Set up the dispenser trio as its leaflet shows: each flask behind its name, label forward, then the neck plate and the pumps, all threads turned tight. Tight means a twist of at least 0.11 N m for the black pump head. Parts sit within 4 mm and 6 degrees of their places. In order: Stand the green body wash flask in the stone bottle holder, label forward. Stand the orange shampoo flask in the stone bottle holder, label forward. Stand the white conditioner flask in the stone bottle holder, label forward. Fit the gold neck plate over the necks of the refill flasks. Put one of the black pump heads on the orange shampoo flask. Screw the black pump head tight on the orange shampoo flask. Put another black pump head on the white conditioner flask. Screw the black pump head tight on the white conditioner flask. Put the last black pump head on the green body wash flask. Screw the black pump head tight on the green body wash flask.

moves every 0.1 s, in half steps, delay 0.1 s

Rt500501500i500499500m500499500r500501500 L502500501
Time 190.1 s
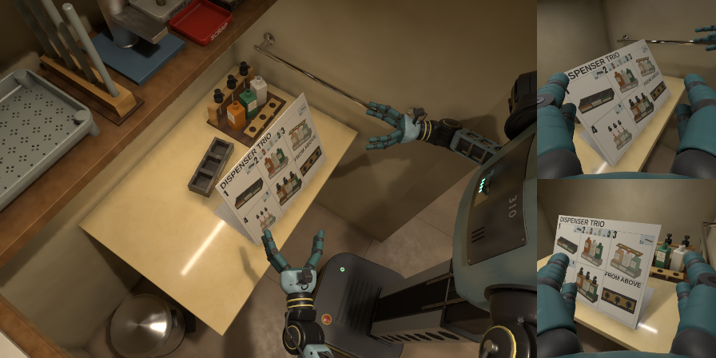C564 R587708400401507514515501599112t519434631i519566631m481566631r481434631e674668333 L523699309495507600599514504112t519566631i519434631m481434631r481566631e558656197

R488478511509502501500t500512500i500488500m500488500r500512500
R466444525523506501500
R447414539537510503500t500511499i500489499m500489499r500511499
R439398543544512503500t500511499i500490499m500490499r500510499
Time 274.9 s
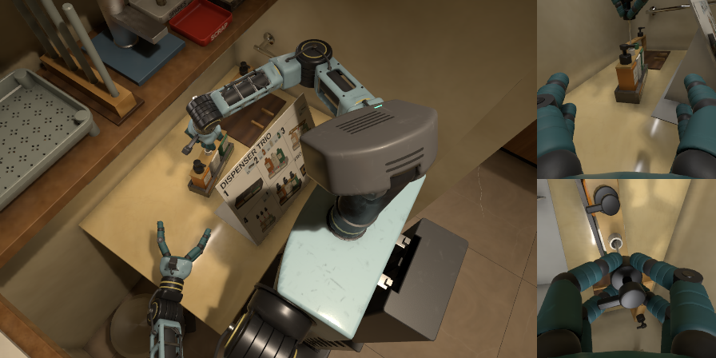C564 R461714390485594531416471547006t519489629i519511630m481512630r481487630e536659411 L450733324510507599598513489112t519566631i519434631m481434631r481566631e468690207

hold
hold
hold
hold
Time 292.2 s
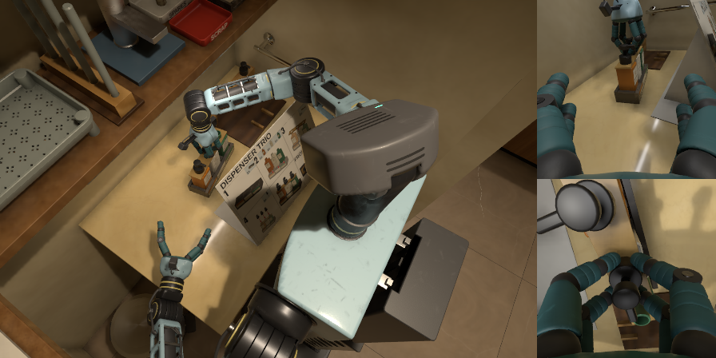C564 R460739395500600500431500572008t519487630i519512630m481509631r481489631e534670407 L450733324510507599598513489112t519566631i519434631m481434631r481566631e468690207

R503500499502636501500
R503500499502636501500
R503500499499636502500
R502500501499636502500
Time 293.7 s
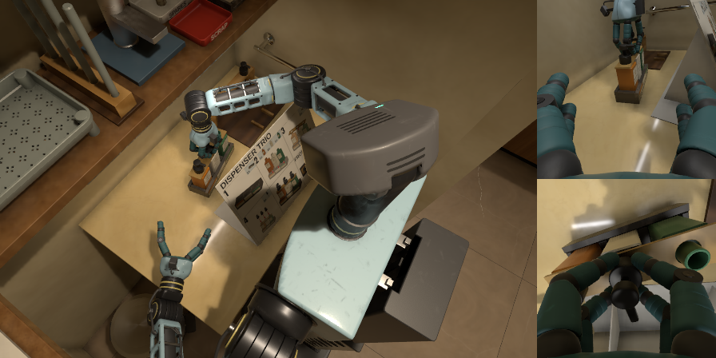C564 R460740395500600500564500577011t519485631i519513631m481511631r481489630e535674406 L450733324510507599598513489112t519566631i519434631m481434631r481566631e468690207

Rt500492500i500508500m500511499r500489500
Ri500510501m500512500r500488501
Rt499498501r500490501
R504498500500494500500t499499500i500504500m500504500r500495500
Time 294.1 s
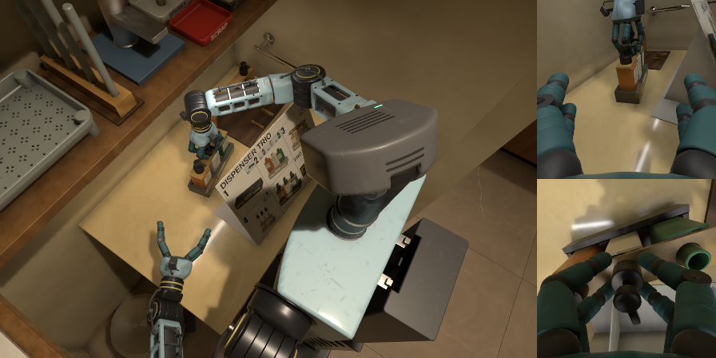C564 R460740395500600500564500577027t519478631i519521631m481522631r481479631e535674406 L450733324510507599599513489112t519566631i519434631m481434631r481566631e468690207

R504498497500466500500m500501500r500499500e496490503
R504492497500440500500t500499500m500499500
R502462496500442500500
R503428499500462500500
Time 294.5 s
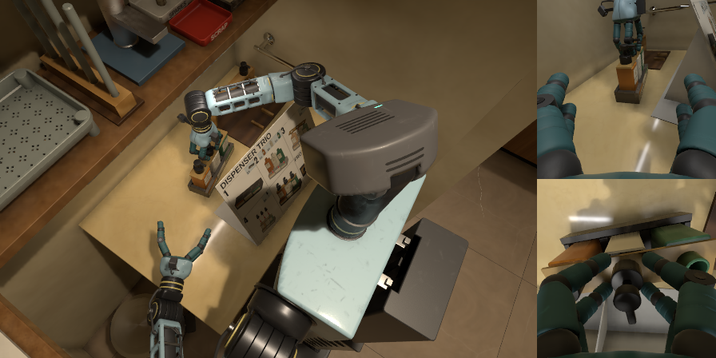C564 R460739395500600500548500588030t518477631i519523631m481523631r481476631e535673407 L450733324510507599598513489112t519566631i519434631m481434631r481566631e468690207

R507416503504476502500
R516426514508476506500
R531450537514470509500
R545468563516464512500t500497500i500503500m500503500r500497500
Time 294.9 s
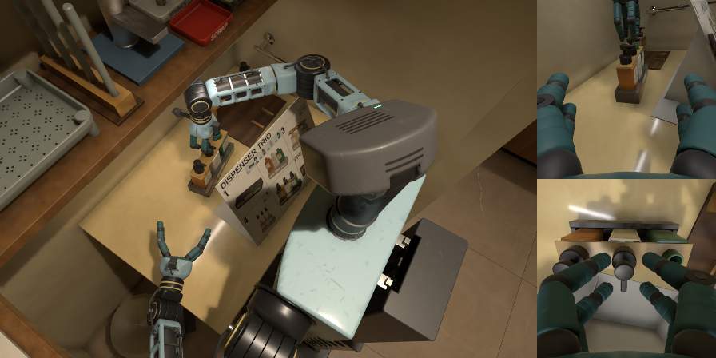C564 R461727396498600503532498595030t518477631i519523631m481523631r481477631e537669409 L450733323510507599598513489112t519566631i519434631m481434631r481566631e468690207

R558484587520460514500e583476535
R565492606521458512500i500502500r500498500
R565498615522458510500
R561502619523458507500
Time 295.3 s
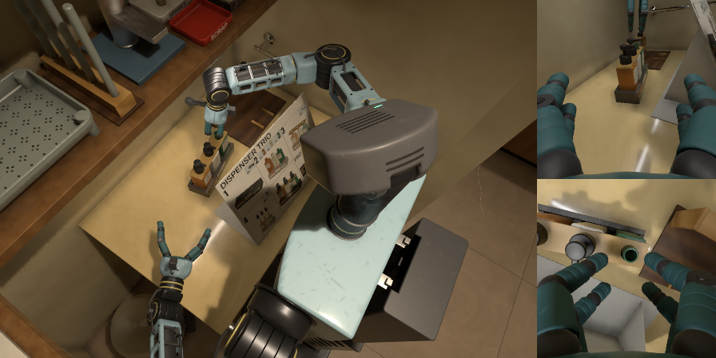C564 R470724411488599512511489599036t518474631i519526631m481525631r481474631e550665415 L450733324510507599598513489112t519566631i519434631m481434631r481566631e468690207

R555506619525458503500
R549508621524458500500
R545508621523458498500
R541508623524458496500
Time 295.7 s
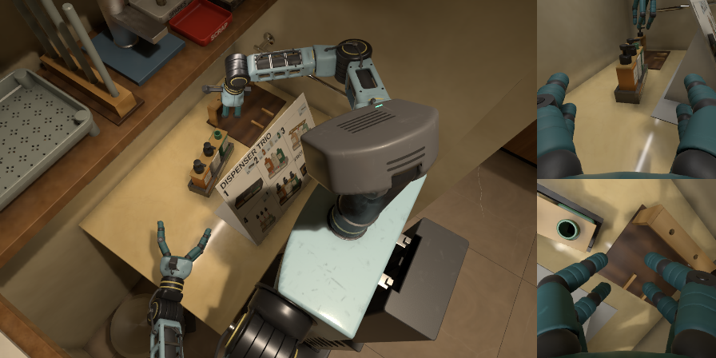C564 R478725431482596521488476596036t518474631i519526631m481526631r481474631e563663417 L450733324510507599598513489112t519566631i519434631m481434631r481566631e468690207

R540508623525458494500
R538506622524458491500e517490501
R537504623523456489500e508490502
R535500627522456486500e495492502
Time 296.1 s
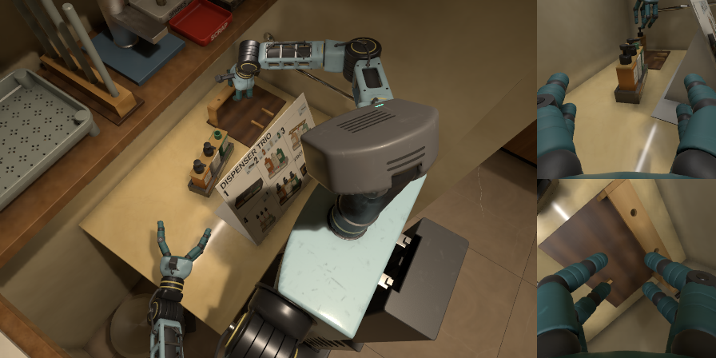C564 R484727451480594529464465587036t518474631i519526631m481526631r481474631e569662417 L450733324510507599598514489112t519566631i519434631m481434631r481566631e468690207

R532494630521458483500
R527492626517458482500
R521494610517458482500
R516500587516460481500
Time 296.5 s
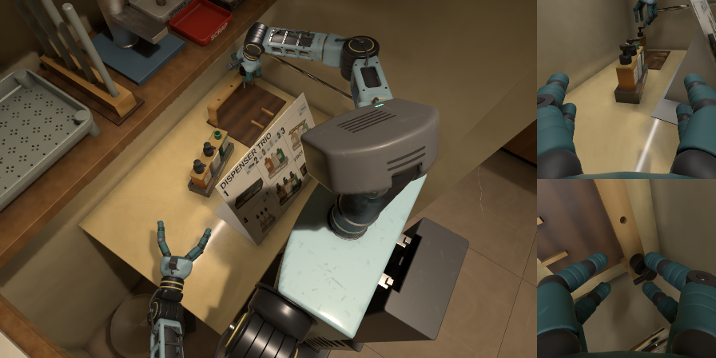C564 R490727472481592534441462571036t518474631i519526631m481526631r481474631e567661418 L450733324510507599598514489112t519566631i519434631m481434631r481566631e468690207

R511500556513472486500
hold
hold
hold
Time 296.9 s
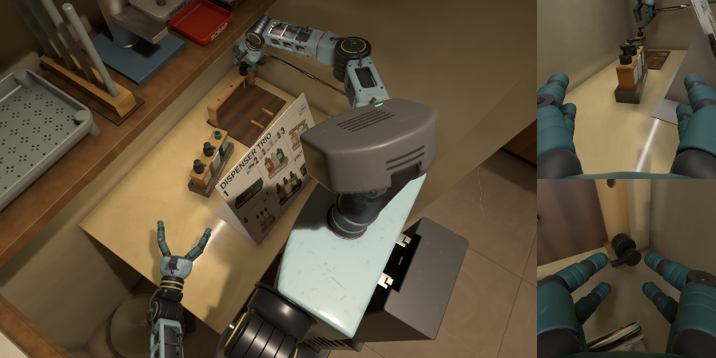C564 R491727482482591536428463559036t518474631i519526631m481526631r481474631e562661417 L450733324510507599598513489112t519566631i519434631m481434631r481566631e468690207

hold
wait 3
R500498496
hold
R500498496
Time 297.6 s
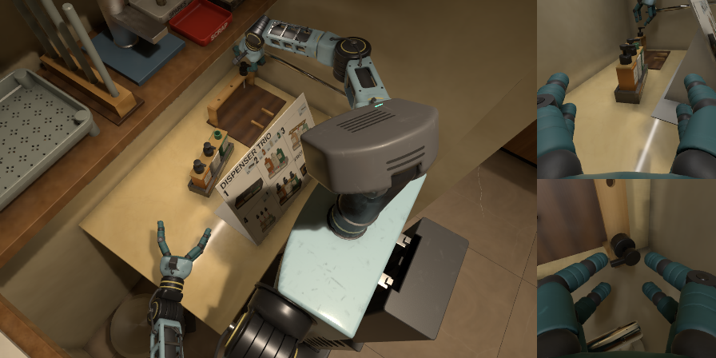C564 R491727482482591537428462559036t518474631i519526631m481526631r481474631e562662417 L450733324510507599598513489112t519566631i519434631m481434631r481566631e468690207

hold
hold
R494518504
R489538510
R484552515
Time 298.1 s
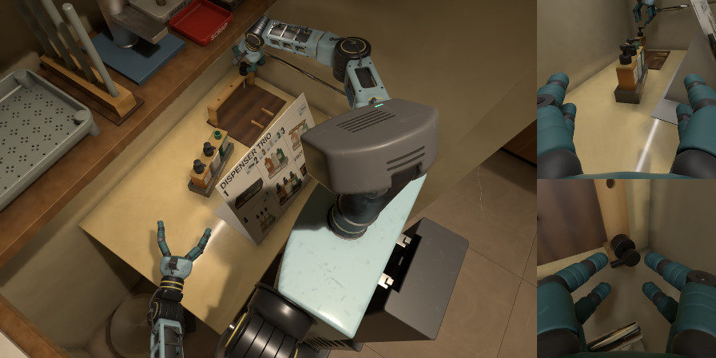C564 R491727482482591537428462559036t518474631i519526631m481526631r481474631e562662417 L450733324510507599598514489112t519566631i519434631m481434631r481566631e468690207

R484554515t500505500i500496500m500496500r500504500
R488548512t500504499i500495499m500495499r500505499
R491540509t500504500i500496500m500496500r500504500
R496524505t500503499i500495499m500495499r500505499
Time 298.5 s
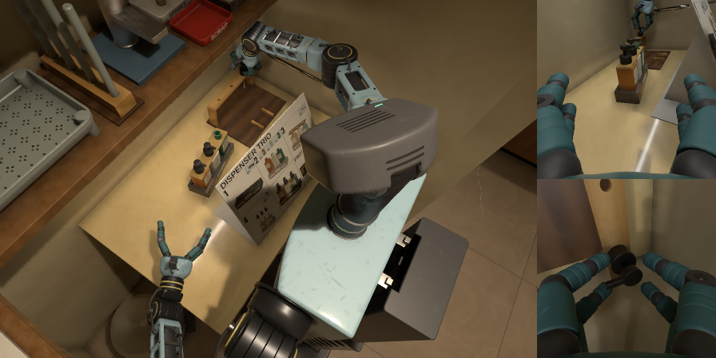C564 R488736485482591536428463559030t518477631i519523631m481523631r481477631e554666416 L450733324510507599598513489112t519566631i519434631m481434631r481566631e468690207

R499512502t500503500i500497500m500496500r500503500
R501506498t500504500i500496500m500496500r500504500
R501506498t500503501i500497501m500496501r500503501
R501508498t500504501i500497501m500496501r500503501
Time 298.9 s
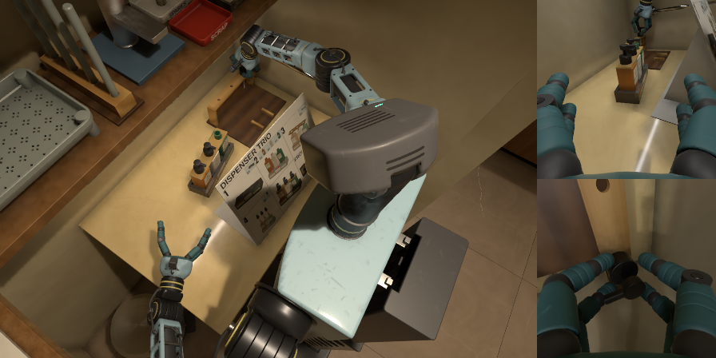C564 R487740486482591537428462559022t518481631i519519630m481519631r481481630e551668414 L450733324510507599598513489112t519566631i519434631m481434631r481566631e468690207

R501508498t500504500i500496500m500496500r500504500
Rt500505500i500495500m500495500r500505500
Rt500500499i500495500m500495500r500501500
Rt500499500i500495500m500499500r500499500
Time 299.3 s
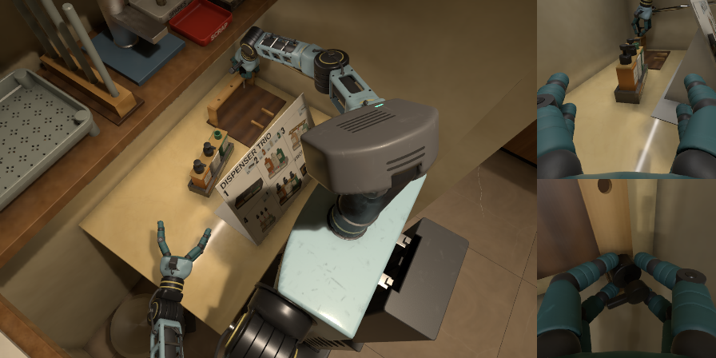C564 R487741486482591537428462559013t518485631i519515631m481514631r481485631e550669414 L450733324510507599598514489112t519566631i519434631m481434631r481566631e468690207

Rt500504499i500495498m500494498r500506498
Rt500509497i500490495m500488495r500513495
Rt500512495i500485492m500483492r500518492
R502490496507498499500i500486493r500516493
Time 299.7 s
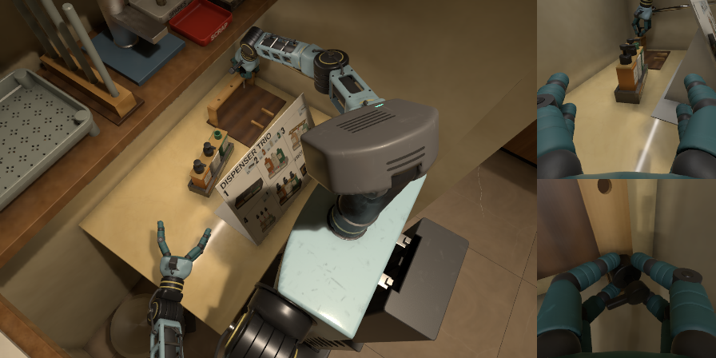C564 R487741486482591537428462559009t519487631i519511630m481512631r481486631e550669414 L450733324510507599598513489112t519566631i519434631m481434631r481566631e468690207

R501474494519500498500m500485493
R501456485529500498500i500488495
R501438474533500500500t499505498i500491496m500487494r500514494e560466519
R501428470527500499500t499505499i500490496r500515494
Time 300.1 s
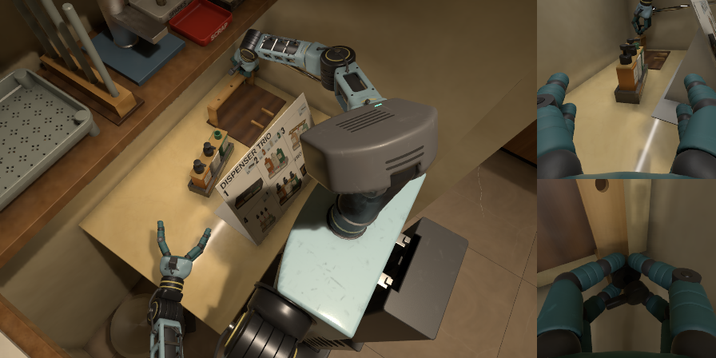C564 R487737485483587546428457554002t519491628i519509629m481511630r481486631e554667415 L450733324510507599598513489112t519566631i519434631m481434631r481566631e468690207

R501424470518500500500t499505498i500489495m500486493
R501420474m500486494
R499416478r500516493
R505432476498498499500
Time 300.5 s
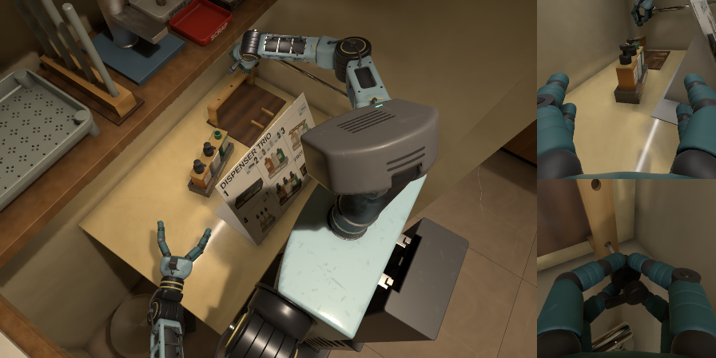C564 R487725480483582555428452550001t519491629i519509629m481511630r481486631e563661418 L450733324510507599598513489112t519566631i519434631m481434631r481566631e468690207

R514468469495494497500
R520502457491490496500
R521522441491490496500
R512520419491490496500
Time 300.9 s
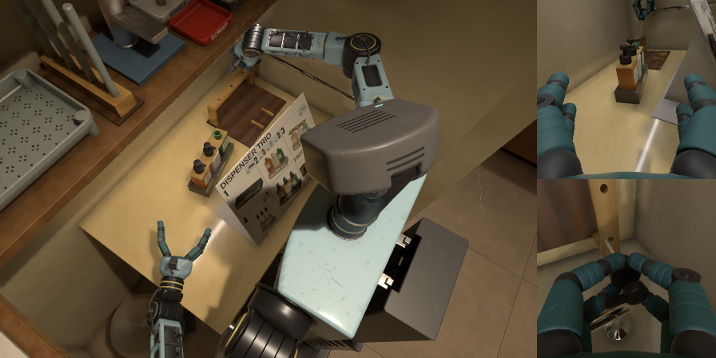C564 R489720475482583552425454548001t519491629i519509629m481511630r481486631e568659418 L450733324510507599598513489112t519566631i519434631m481434631r481566631e468690207

R502508393491490496500
R490492371491490496500
R482478361493492497500e506488501
R475468360493492497500
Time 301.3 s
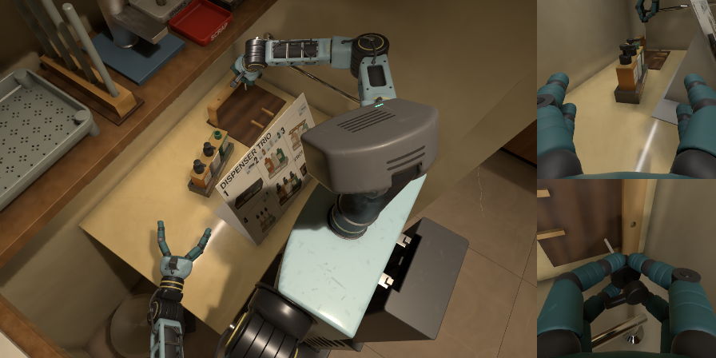C564 R489721458481586548422458546001t519491629i519509629m481510630r481486631e573659418 L450733324510507599598514489112t519566631i519434631m481434631r481566631e468690207

R473464361493492497500
R467462363491492496500
R460462364491492496500
R449460368490492498500
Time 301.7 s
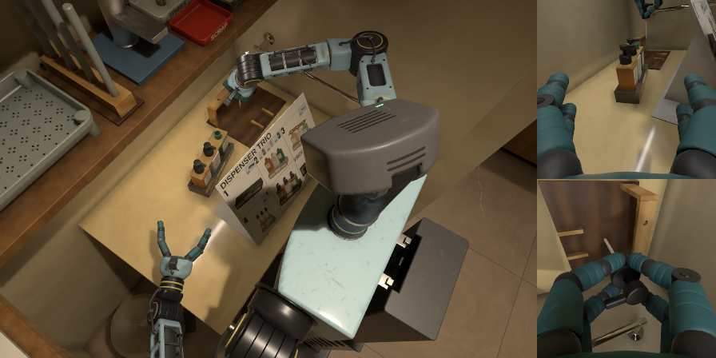C564 R484715436480588544419460544001t519492629i519509629m481510630r481486631e571657418 L450733324510507599598513489112t519566631i519434631m481434631r481566631e468690207

R438462374492490498500e417496498
R434470383492490498500e412500494
R437488391495492497500e412506490
R452500413e426508487
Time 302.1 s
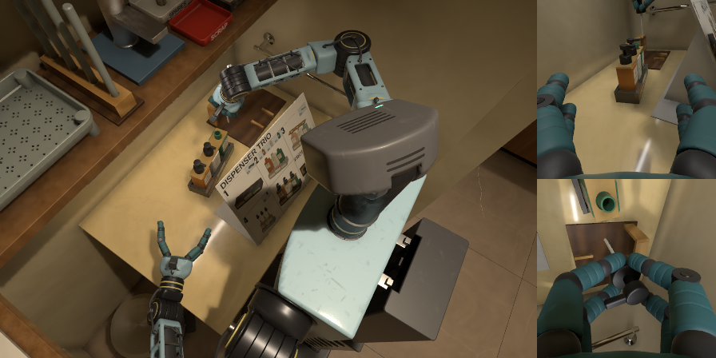C564 R474710416479590539417463541001t519492629i519509629m481510630r481486631e560657418 L450733324510507599598513489112t519566631i519434631m481434631r481566631e468690207

R473506445
hold
hold
hold
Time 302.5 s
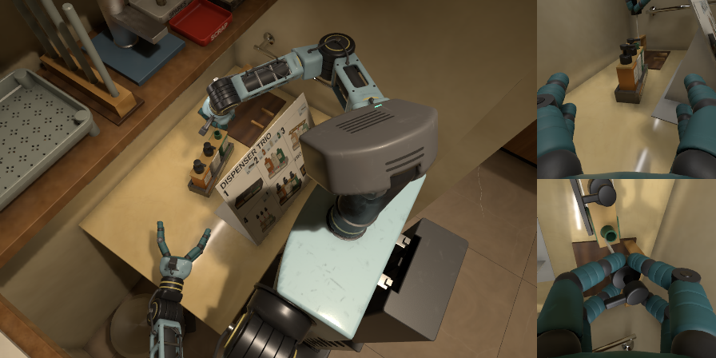C564 R469711407480590538416464540001t519492629i519509629m481510630r481486631e551658416 L450733324510507599598513489112t519566631i519434631m481434631r481566631e468690207

hold
hold
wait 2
R504500502
hold
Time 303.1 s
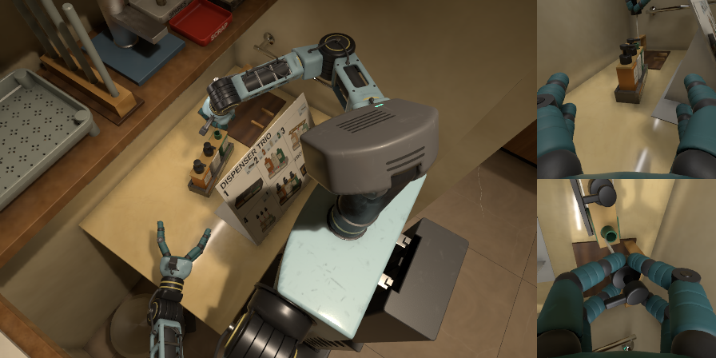C564 R469711407479590538416464540001t519492629i519509629m481510630r481486631e551658416 L450733324510507599598513489112t519566631i519434631m481434631r481566631e468690207

hold
R503498499
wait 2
R497498501498498499500
R492498503498496499500
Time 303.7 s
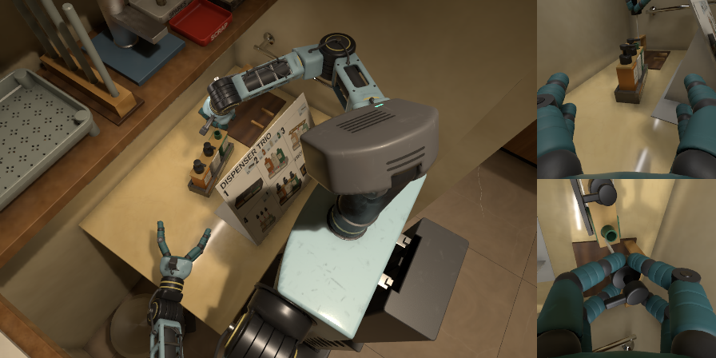C564 R469711407479590538416464540001t519492629i519509629m481510630r481486631e551658416 L450733324510507599598513489112t519566631i519434631m481434631r481566631e468690207

R488498503
R488500503500494500500
R490508502
R495516502
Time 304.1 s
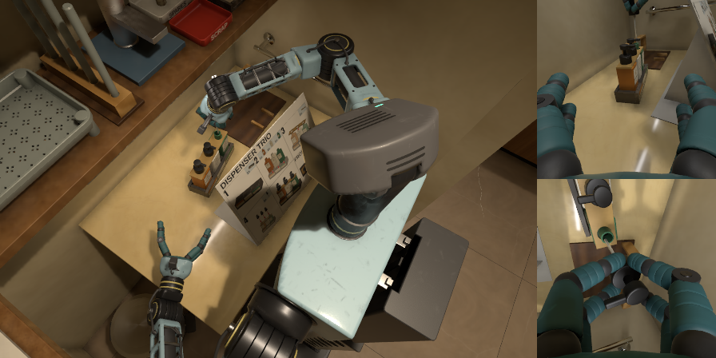C564 R467711408479591536415465538001t519492629i519509629m481510630r481486631e550658416 L450733324510507599598513489112t519566631i519434631m481434631r481566631e468690207

R500532504
R504542506499500502500
R504534506
hold
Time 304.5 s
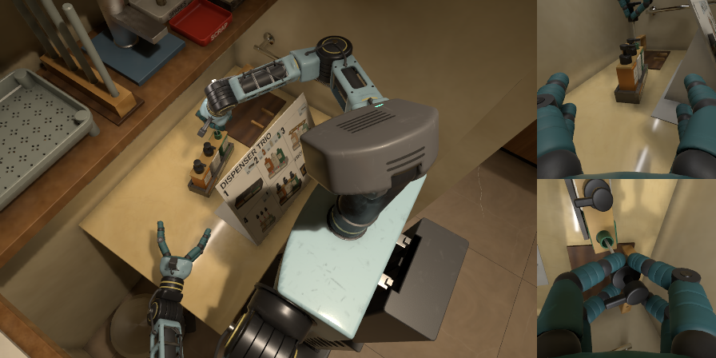C564 R466716408479591536414465538001t519492629i519509629m481510630r481486631e550660416 L450733324510507599598513489112t519566631i519434631m481434631r481566631e468690207

R503506499
hold
hold
hold
R504520506495498502500
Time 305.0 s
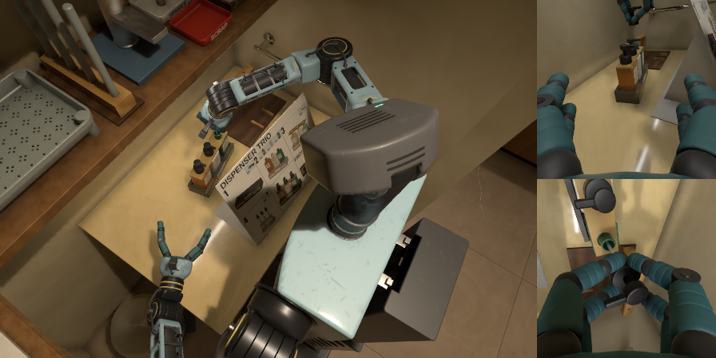C564 R467718408478591536415464538001t519492629i519509629m481510630r481486631e550661416 L450733324510507599598513489112t519566631i519434631m481434631r481566631e468690207

R506542511489498504500
R508568515486498507500
R507578512486498507500
R507574508
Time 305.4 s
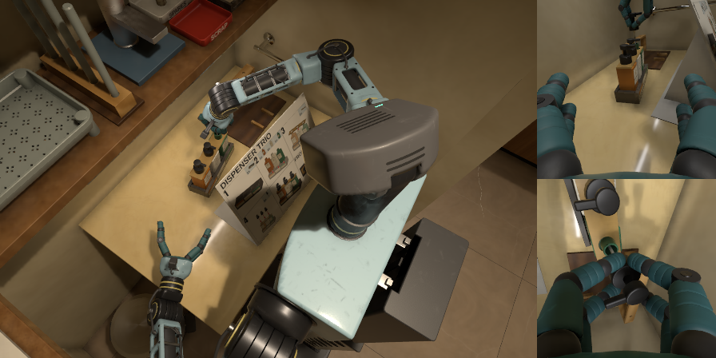C564 R467723410477592532415465539001t519492629i519509629m481510630r481486631e552663416 L450733324510507599598513489112t519566631i519434631m481434631r481566631e468690207

R505560504
R503544499
R503534499
hold
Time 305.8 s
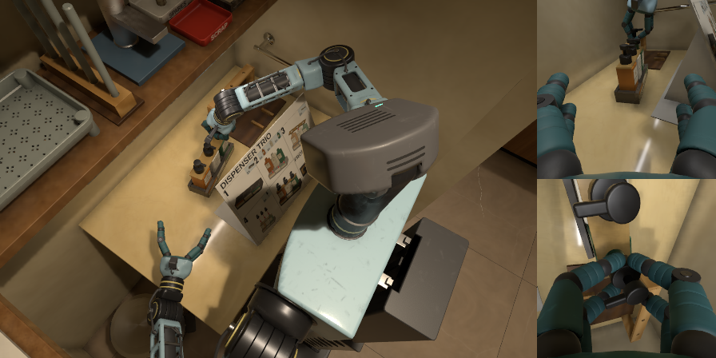C564 R467734411475593528415465540001t519492629i519509629m481510630r481486631e554667415 L450733324510507599598513489112t519566631i519434631m481434631r481566631e468690207

R503510499
hold
hold
hold
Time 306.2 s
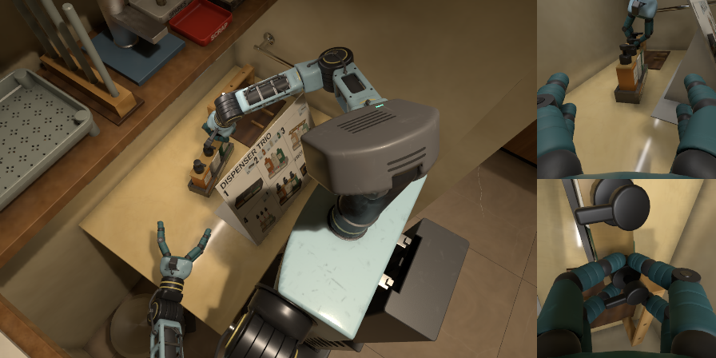C564 R467736411474593528415465540001t519492628i519509629m481510630r481486631e553668415 L450733323510507599598514489112t519566631i519434631m481434631r481566631e468690207

R502504501498506499500e491496500
R500504500500514500500
R501504498500528500500
R501502498500538500500
R498502499498544499500
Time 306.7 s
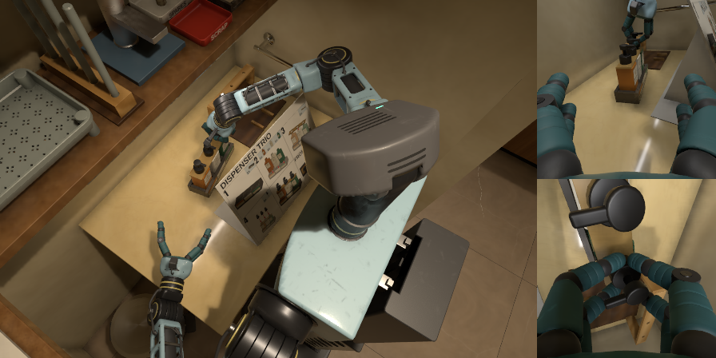C564 R467736411476593530418465545001t519492628i519509629m481510630r481486631e552667415 L450733323510507599598513489112t519566631i519434631m481434631r481566631e468690207

R500502500498544499500i500490495
R501504498500536500500t499500500i500495498m500493497r500510496
R501504498500526500500t499492502i500506501m500504500r500499499
R501504498496516498500t499486502i500513502m500512501r500492500
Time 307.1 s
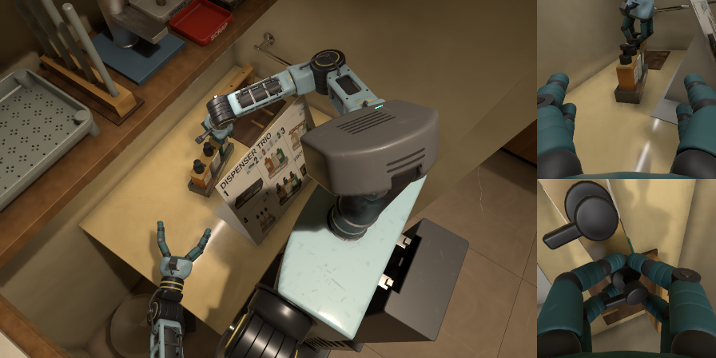C564 R467736411484593534431465563001t519491629i519509629m481511630r481486631e548669414 L450733324510507599598513489112t519566631i519434631m481434631r481566631e468690207

R502504501489508495500t499489502i500511501m500509501r500494500
R501504503480502491500t500492502i500512502m500510502r500493501
R500504504472498489500t500497501i500507501m500506501r500497501
R502502505467498486500t500499500i500502500m500502500
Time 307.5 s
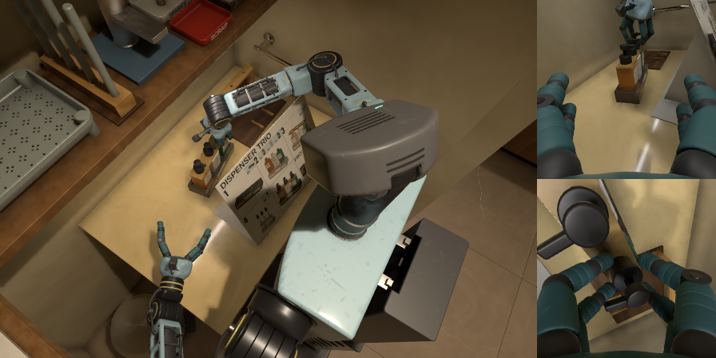C564 R467737411488595530434470569025t518479631i519521631m481520631r481480631e546669413 L450733324510507599599513489112t519566631i519434631m481434631r481566631e468690207

R502502505465498486500
R502502505463498485500m500499500
R500502504465490486500r500501500
R501502503475454488500t500504499i500495499m500495499r500507498
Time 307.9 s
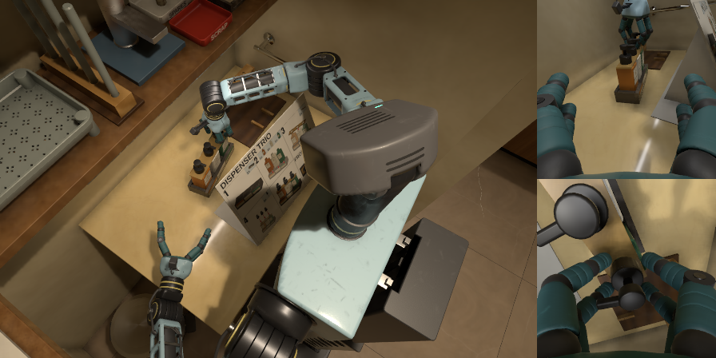C564 R467738411496599512432489572029t518478631i519523631m481523631r481478631e545670412 L450733324510507599598514489112t519566631i519434631m481434631r481566631e468690207

R503500499487414494500t500502500i500498500m500498500r500501499e489490499
R504498500496384498500t500504499i500495499m500494498r500506498
R504498500500370500500t500499501i500500501m500501501r500498501
R503498499500366500500m500501501r500498501
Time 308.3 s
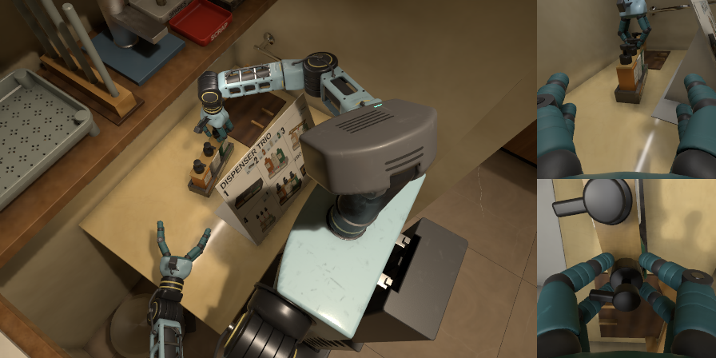C564 R467738411500600500410500543023t518481631i519520630m481519630r481481630e543669412 L450733324510507599598513489112t519566631i519434631m481434631r481566631e468690207

R503498499500366500500
R501498498500366500500i500501500m500501500
R503500499500366500500e497490501
R503500499500364500500
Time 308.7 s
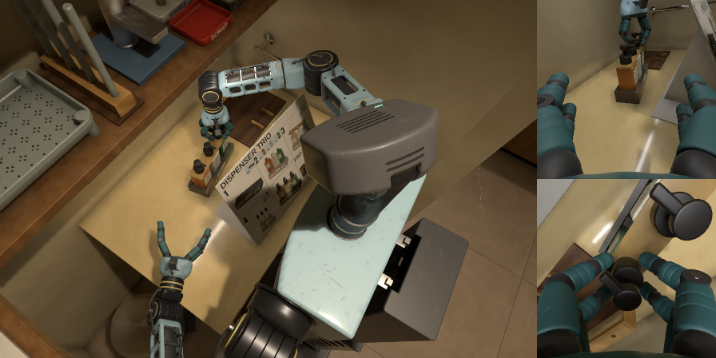C564 R467738411500600500405500469025t518479632i519520631m481520631r481480631e543668412 L450733324510507599598513489112t519566631i519434631m481434631r481566631e468690207

R503500499500364500500
R502498501502364501500
R503498499502366501500
R503498499502366501500
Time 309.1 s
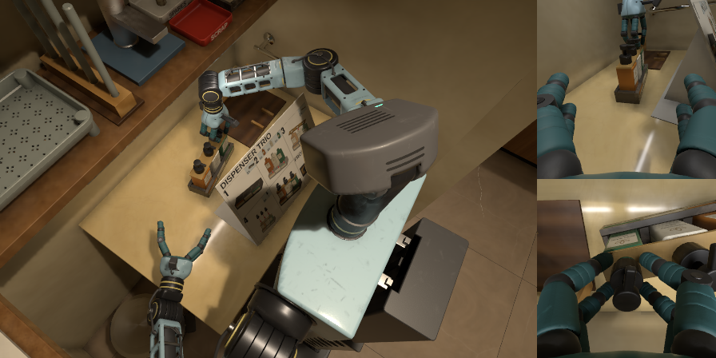C564 R467738411500600500453499412025t518479632i519521631m481521631r481480631e543667412 L450733324510507599598513489112t519566631i519434631m481434631r481566631e468690207

R501498498500366500500e496490500
R501498498501364498500
R501498498500368500500t500506500i500495500m500495500r500505500
R500498500502384501500
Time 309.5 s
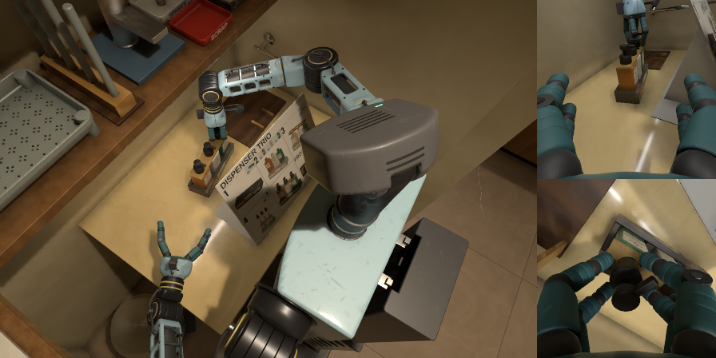C564 R467738411500600500527500404025t518479632i519521631m481521631r481480631e542666413 L450733324510507599598513489112t519566631i519434631m481434631r481566631e468690207

R500500500502406501500t500506499i500495500m500495500r500505500
R500500500502440501500t500506499i500495500m500495500r500505500
Rt500501500i500495500m500495500r500505500
R501498498500490500500i500498500m500501500r500505500
